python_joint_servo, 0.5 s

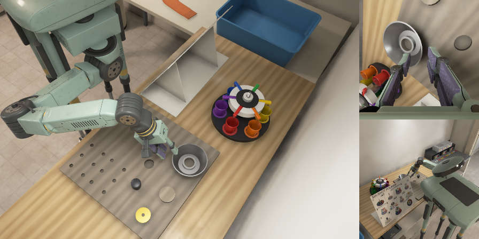R joints 79 99 -64 121 -71 82 96, 659 -44 990, 32 28 -91, -68 -60 -42, 33. Torso joints 605. Base. Camera 958 -302 1826, -37 37 -85, 67 74 4
arm.servo_j([1.373, 1.722, -1.115, 2.107, -1.240, 1.436, 1.670])
arm.gripper.move(0.033)
torso.move(0.605)
base.move(0.000, 0.000, 0.000)

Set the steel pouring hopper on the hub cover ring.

arm.servo_j([1.375, 1.710, -1.135, 2.118, -1.257, 1.426, 1.667])
